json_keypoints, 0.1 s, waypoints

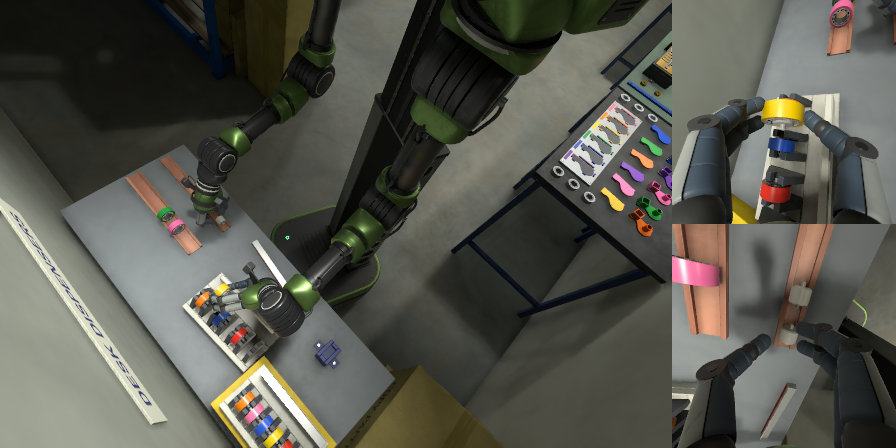R 459 -20 906, -4 -3 -100, -78 -62 6, 27, tips 0 -23 145, 12 21 147, -12 21 146. L 497 239 982, 68 -44 -59, -74 -43 -52, 40, tips 0 29 145, 12 -28 146, -12 -29 147. Base. Camera 483 514 1916, -32 -34 -89, -90 39 17
{"right": {"points": [464.3, -15.5, 1025.8, 477.4, -4.9, 904.6, 440.5, -34.5, 907.3], "thumb": [0.0, -23.2, 145.4], "index": [11.5, 21.4, 146.6], "middle": [-11.5, 21.3, 146.2]}, "left": {"points": [416.1, 292.3, 1052.1, 475.1, 226.0, 966.0, 519.2, 251.8, 997.1], "thumb": [0.0, 28.5, 145.0], "index": [11.5, -28.2, 146.4], "middle": [-11.5, -28.7, 146.5]}, "base": [0.0, 0.0, 0.000]}

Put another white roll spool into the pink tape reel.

{"right": {"points": [451.2, -24.2, 1021.8, 469.6, -10.1, 901.7, 432.3, -38.5, 901.8], "thumb": [0.0, -22.5, 145.5], "index": [11.5, 21.2, 146.5], "middle": [-11.5, 21.4, 146.1]}, "left": {"points": [428.1, 367.4, 1038.7, 483.0, 298.2, 954.4, 518.8, 315.5, 975.5], "thumb": [0.0, 14.5, 141.2], "index": [11.5, -17.1, 144.1], "middle": [-11.5, -15.9, 143.5]}, "base": [0.1, -0.1, 0.000]}
